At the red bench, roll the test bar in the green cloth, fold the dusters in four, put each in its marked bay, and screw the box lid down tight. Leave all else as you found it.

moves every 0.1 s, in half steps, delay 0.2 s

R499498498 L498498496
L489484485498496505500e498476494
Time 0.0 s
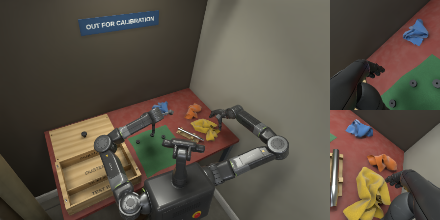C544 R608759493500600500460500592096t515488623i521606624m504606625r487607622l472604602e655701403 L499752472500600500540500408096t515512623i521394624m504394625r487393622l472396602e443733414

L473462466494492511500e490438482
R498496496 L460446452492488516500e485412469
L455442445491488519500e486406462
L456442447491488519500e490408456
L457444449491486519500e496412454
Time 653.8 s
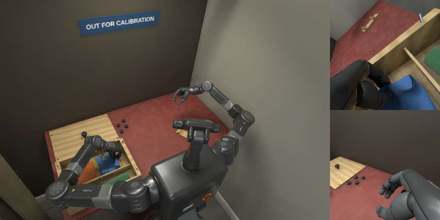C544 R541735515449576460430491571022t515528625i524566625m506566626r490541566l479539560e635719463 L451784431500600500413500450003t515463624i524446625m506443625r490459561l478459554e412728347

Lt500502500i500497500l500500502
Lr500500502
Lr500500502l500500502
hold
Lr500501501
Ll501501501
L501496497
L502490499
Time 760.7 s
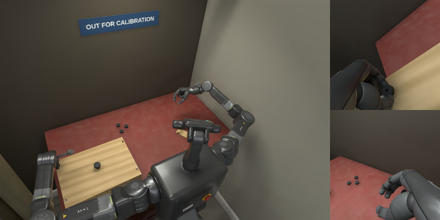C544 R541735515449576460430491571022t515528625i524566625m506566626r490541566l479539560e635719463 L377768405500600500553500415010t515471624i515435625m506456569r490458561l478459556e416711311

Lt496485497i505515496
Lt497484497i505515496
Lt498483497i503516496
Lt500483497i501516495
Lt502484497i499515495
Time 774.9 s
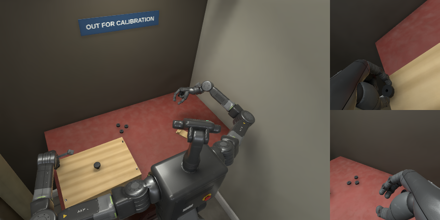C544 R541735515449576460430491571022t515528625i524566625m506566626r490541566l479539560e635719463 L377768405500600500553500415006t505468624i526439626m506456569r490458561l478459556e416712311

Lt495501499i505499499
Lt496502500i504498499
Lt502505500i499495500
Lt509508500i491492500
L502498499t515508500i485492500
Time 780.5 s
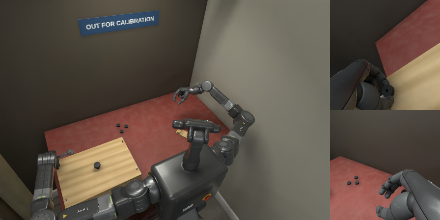C544 R541735515449576460430491571022t515528625i524566625m506566626r490541566l479539560e635719463 L377768405500600500553500415010t514471624i520435625m506456569r490458561l478459556e416711311

Lt495482497
L495500498t489495498i504503499
Lt487497498i505498500
Lt487499498i505496501
Lt497503499i500494500
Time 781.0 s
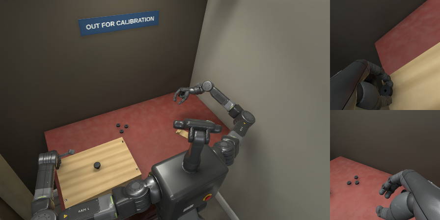C544 R542735515449576460430491571022t515528625i524566625m506566626r490541566l479539560e635719463 L378767405500600500553500415005t507469625i529442625m506456569r490458561l478459556e416711311

L500498500t507507500i492492500
Lt515508500i486492500
Lt516506500i485494500
Lt511500499i491501499
Lt505492498i497509498
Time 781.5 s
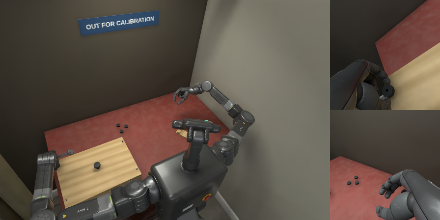C544 R541735515449576460430491571022t515528625i524566625m506566626r490541566l479539560e635719463 L376768405500600500553500415016t509474624i521431625m506456569r490458561l478459556e416711311

L500498500t501486497i501515497
Lt497486497i502515497
hold
Li503514497
Lt496486497i504514496
Lt495485497i505515496
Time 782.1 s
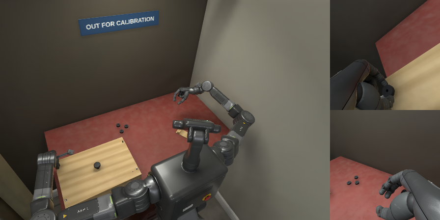C544 R541735515449576460430491571022t515528625i524566625m506566626r490541566l479539560e635719463 L377768405500600500553500415011t516471624i515434625m506456569r490458561l478459556e416711311

Lt494484497i505516496
Lt494483496i505517495
Lt494482496
Li501515496
Lt488494499i504503500
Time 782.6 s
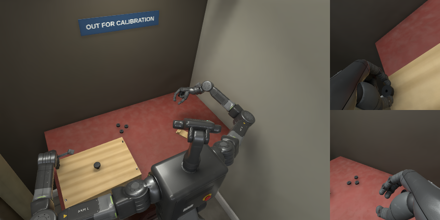C544 R541735515449576460430491571022t515528625i524566625m506566626r490541566l479539560e635719463 L377767405500600500553500415008t513470625i524438625m506456569r490458561l478459556e416711311

Lt487496498i505501500
Lt486498498i505497500
L496500500t495501499i502496500
Lt504506500i496493500
Lt512508500i488492500
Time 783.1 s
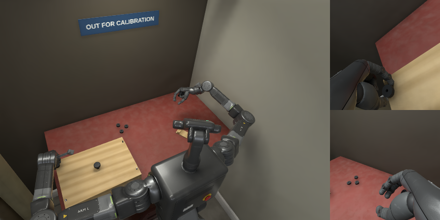C544 R541735515449576460430491571022t515528625i524566625m506566626r490541566l479539560e635719463 L377768405500600500553500415005t499468624i532439625m506456569r490458561l478459556e416711311

Lt516507500i484493500
Lt513502500i488498500
Lt507495499i495506499
Lt503488498i500513498
Lt501485497i502516497
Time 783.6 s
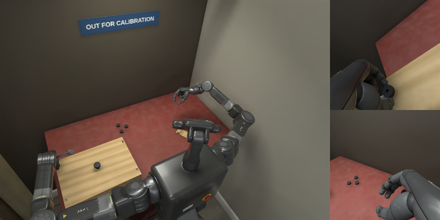C544 R541735515449576460430491571022t515528625i524566625m506566626r490541566l479539560e635719463 L377767405500600500553500415017t515475624i515431625m506456569r490458561l478459556e416711311

Lt497487497
Lt497487496i503514496
Lt496486496
Lt496485496i505515495
Lt495484496i505515495
Lt494483497i505516496
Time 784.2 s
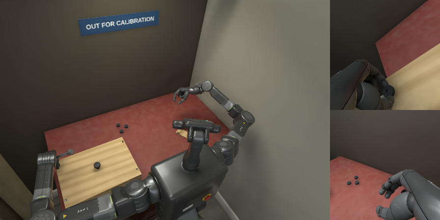C544 R541735515449576460430491571022t515528625i524566625m506566626r490541566l479539560e635719463 L376767405500600500553500415011t516472624i516435626m506456569r490458561l478459556e416711311

Lt494482497i503516496
Lt495482497i501515496
Lt495482496i499515496
Lt488495498i503501500
Lt487498498i506496500
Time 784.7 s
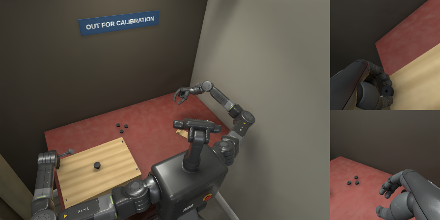C544 R542735515449576460430491571022t515528625i524566625m506566626r490541566l479539560e635719463 L377767405500600500553500415007t512470626i527440625m506456569r490458561l478459556e416711311

Lt488499498i505494500
L496500500t498503499i499493500
Lt509507499i491492500
L502496499t515508500i485492500
Lt515506500i486495500
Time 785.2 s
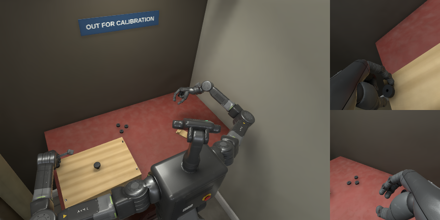C544 R541735515449576460430491571022t515528625i524566625m506566626r490541566l479539560e635719463 L376768405500600500553500415007t499468624i531438625m506456569r490458561l478459556e416711311

Lt509499500i492502500
Lt504490498i498510499
Lt502484497i502516497
Lt498486497i502515497
Lt497487497
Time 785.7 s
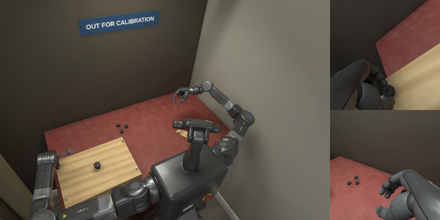C544 R541735515449576460430491571022t515528625i524566625m506566626r490541566l479539560e635719463 L376767405500600500553500415013t516473624i515433625m506456569r490458561l478459556e416711311

Li503514496
Lt496486496i504515495
Lt495485496i505515495
Lt494484497i505516496
Lt494482497i505516496
Lt495482497i503516496
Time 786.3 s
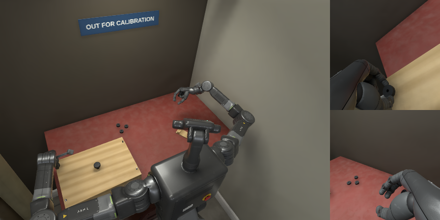C544 R541735515449576460430491571022t515528625i524566625m506566626r490541566l479539560e635719463 L376767405500600500553500415011t515472624i518434626m506456569r490458561l478459556e416711311

Lt495482496i500515495
Lt488494498i503503499
Lt487497498i504499500
Lt487498498i505496501
Lt497502499i502495500
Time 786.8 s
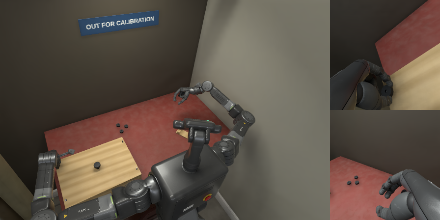C544 R542735515449576460430491571022t515528625i524566625m506566626r490541566l479539560e635719463 L378767405500600500553500415005t510470626i527443625m506456569r490458561l478459556e416711311

Lt506507500i495492500
Lt514508500i487492500
Lt516506500i484494500
Lt511501500i489500500
Lt506493499i496507499
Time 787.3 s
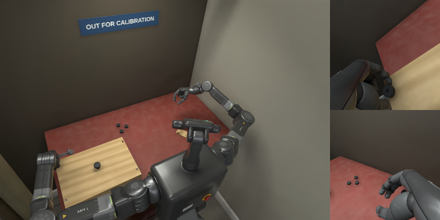C544 R541735515449576460430491571022t515528625i524566625m506566626r490541566l479539560e635719463 L376767405500600500553500415014t505473624i526433625m506456569r490458561l478459556e416711311

Lt502487497i501514497
Lt501485497i502515497
Lt497487497
Li503514497
Lt496486496i504514496
Lt496485496i505515495
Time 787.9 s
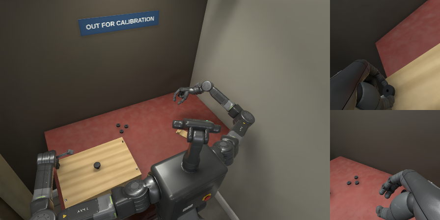C544 R541735515449576460430491571022t515528625i524566625m506566626r490541566l479539560e635719463 L376767405500600500553500415011t516471624i515435625m506456569r490458561l478459556e416711311

Lt494484496i505516495
Lt494483496i505516495
Lt494482497i503516496
Lt495482497i500515496
Li498514496
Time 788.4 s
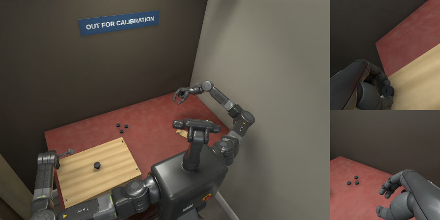C544 R541735515449576460430491571022t515528625i524566625m506566626r490541566l479539560e635719463 L377767405500600500553500415009t513471624i523437625m506456569r490458561l478459556e416711311

Lt495488498i499509498
Lt491494498i503500500
Lt487498498i506495501
Lt489500497i503493500
Lt500505498i497491500
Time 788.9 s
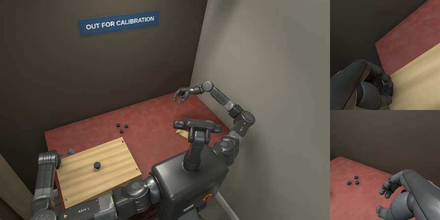C544 R542735515449576460430491571022t515528625i524566625m506566626r490541566l479539560e635719463 L378767405500600500553500415005t510469626i528444625m506456569r490458561l478459556e416711311

Lt510508500i489491500
Lt514507500i486493500
Lt499499500i501501500
Lt501500500i499500500m500500503r500501501l500500501
Lt505502500i494499500m500501505r500500502l500500502
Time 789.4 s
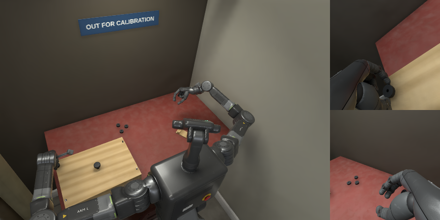C544 R541735515449576460430491571022t515528625i524566625m506566626r490541566l479539560e635719463 L376767405500600500553500415016t509474624i521431625m506456569r490458561l478459556e416711311

Li491498500r500500502
Lt506504500i495497500r500500502
hold
L502500499r500501501l501501501
Lr500501501
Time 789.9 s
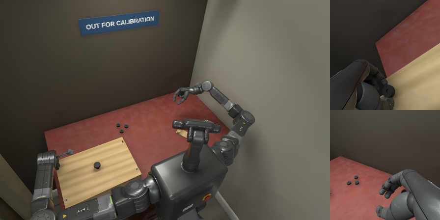C544 R541735515449576460430491571022t515528625i524566625m506566626r490541566l479539560e635719463 L376767405500600500553500415018t514476624i515430625m506457574r490458564l478459558e416711311

Lr500501501
Lr500501501l500501501
L500500500
Lr500500501
hold
L502500499
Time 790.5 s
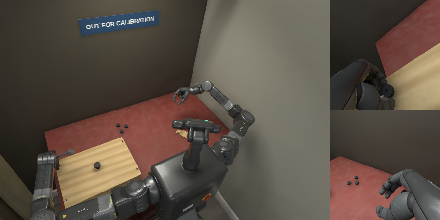C544 R541735515449576460430491571022t515528625i524566625m506566626r490541566l479539560e635719463 L377768405500600500553500415020t515478624i515428625m506457574r490460566l478461559e416711311

hold
hold
L500500500
hold
hold
L502500499
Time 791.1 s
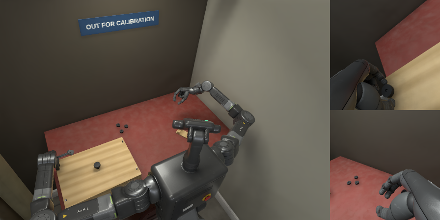C544 R541735515449576460430491571022t515528625i524566625m506566626r490541566l479539560e635719463 L377768405500600500553500415020t515478624i515428625m506457574r490460566l478461560e416712311

hold
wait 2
L500496500
L500494500
L500492500
L502494499
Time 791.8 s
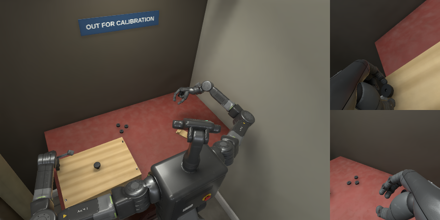C544 R541735515449576460430491571022t515528625i524566625m506566626r490541566l479539560e635719463 L377769405500600500553500415020t515478624i515428625m506457574r490460566l478461560e416712311

L502494499
L502494499
hold
hold
hold
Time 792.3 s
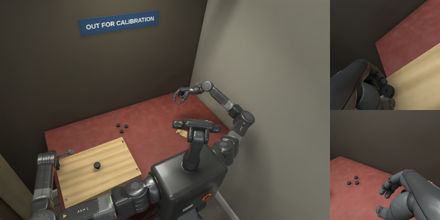C544 R541735515449576460430491571022t515528625i524566625m506566626r490541566l479539560e635719463 L377767405500600500553500415020t515478624i515428625m506457574r490460566l478461560e416711311

Lt500496500i500505500
hold
Li500505500
Lt500497500i500505500
Li499500500
Lt500497501
Lt499499500i500504499
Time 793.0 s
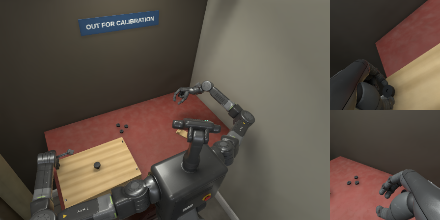C544 R541735515449576460430491571022t515528625i524566625m506566626r490541566l479539560e635719463 L377767405500600500553500415013t516474624i515433626m506457574r490460566l478461560e416711311

Lt500495499i501510498m500500499r500500498l501500499
Lt500490497i502514497m500500497r500500497l501500497
Lt501489497i502515496
Lt500488497i502515496m500500497r500500497l501500497
Lm500500497r500500497l501499497
Lt500488497m500500497
Lm500500497r500500497l500500498
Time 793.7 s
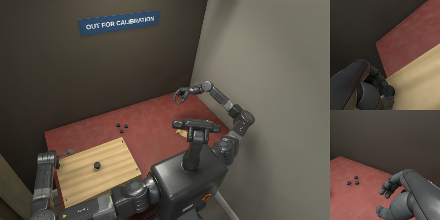C544 R541735515449576460430491571022t515528625i524566625m506566626r490541566l479539560e635719463 L376767405500600500553500415011t516472624i515435625m507457571r490460563l479461557e416711311

Lm500500497l500500498
Lm500500497r500499497l500500498
hold
Lm500500497r499499498l500499499
hold
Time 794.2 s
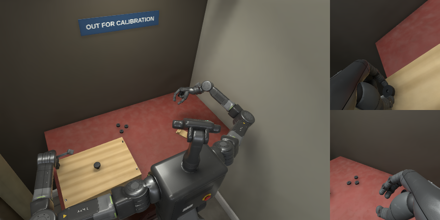C544 R541735515449576460430491571022t515528625i524566625m506566626r490541566l479539560e635719463 L376767405500600500553500415011t516472624i515435626m507456566r491459558l479460553e416711311

hold
L502498499500508500500m500498499r500499499l500499499
L502498499500520500500
L502498499500530500500
L502498499500532500500
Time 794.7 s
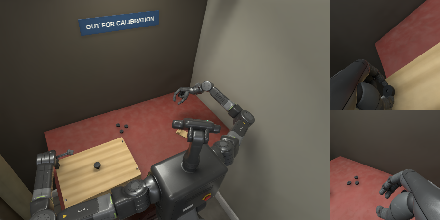C544 R541735515449576460430491571022t515528625i524566625m506566626r490541566l479539560e635719463 L376767405500600500549500413012t516472624i515435626m507455563r490458557l478459551e416711311

L502498499500532500500
L502498499500534500500
L502498499500534500500
L499498498500532500500
L499498498500532500500t496488497r500499499
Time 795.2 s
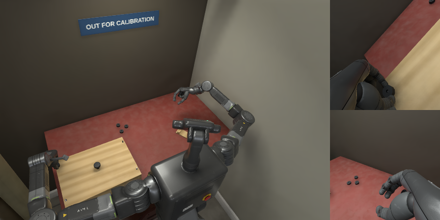C544 R541735515449576460430491571022t515528625i524566625m506566626r490541566l479539560e635719463 L377767405500600500523500403012t518472624i515435626m507455562r490458556l478459551e415712312

L500498500500532500500
L502498499500534500500
L502498499500534500500
L502498499500534500500t494489497
L502498499500532500500
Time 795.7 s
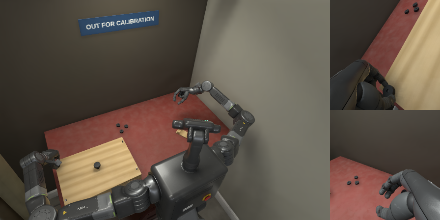C544 R541735515449576460430491571022t515528625i524566625m506566626r490541566l479539560e635719463 L376767405500600500494500400011t519471624i515435626m507455562r490457556l478459551e414714316

L502498499500532500500
L502498499500528500500t493490497i503515496
L502498499500522500500
L501498497500516500500t492490497
L501498497498512501500
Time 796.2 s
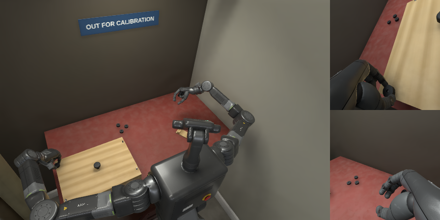C544 R541735515449576460430491571022t515528625i524566625m506566626r490541566l479539560e635719463 L376767405500600501468500405011t520471624i515436626m507455562r490457556l478459551e412716322

L502498499498512501500
L502498499500512500500t491490496i503515495
L501498497500496500500
hold
hold
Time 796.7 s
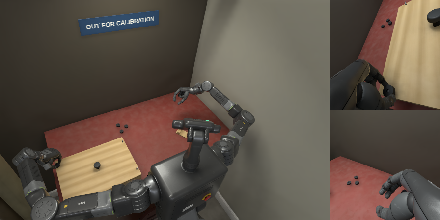C544 R541735515449576460430491571022t515528625i524566625m506566626r490541566l479539560e635719463 L376767405500600500460500409011t520471624i515436626m507455562r490457556l478459551e412717325

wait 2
L502498499500500500500t495494499i502508498
Lt499499500i500501500
Lt500501500i500499500
Lt500501500i500498500
Lt499502500i500498500
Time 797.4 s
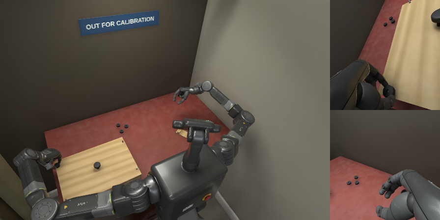C544 R541735515449576460430491571022t515528625i524566625m506566626r490541566l479539560e635719463 L376767405500600500464500407012t519472624i515435626m507455563r490457556l478459551e412717324

Lt499503500i500498500
hold
Lt499501500i500498500m500501504r500501502l500501502
Lt498500500m500501506r500502506l500502505
Lt497500500m500500506r500501504l500501504
Lm500500503r500502504
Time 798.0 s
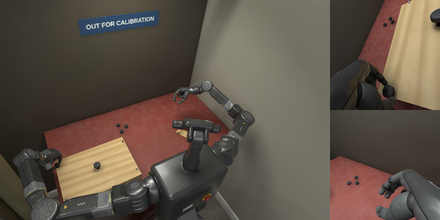C544 R541735515449576460430491571022t515528625i524566625m506566626r490541566l479539560e635719463 L376767405500600500464500407017t518475624i515431626m507455565r490458557l478459552e412717324

Lm499500502r500501505l501500502
Lt499501500m499500502
Ll500500502
Lm500500502r500500502l500500502
L501498497500498500500m500500502
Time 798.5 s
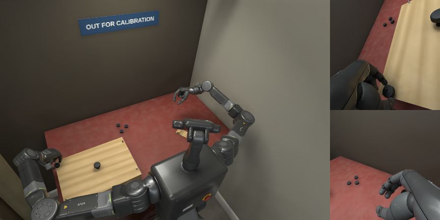C544 R541735515449576460430491571022t515528625i524566625m506566626r490541566l479539560e635719463 L376767405500600500464500407018t515476624i515430626m506456570r490460565l478460557e412717324

L501498497500478500500m500500502
L501498497500454500500m500500502l500500501
L502498499500440500500
L502496499501440502500m500500502
L503496501501444502500l501501501
L503498501502446499500
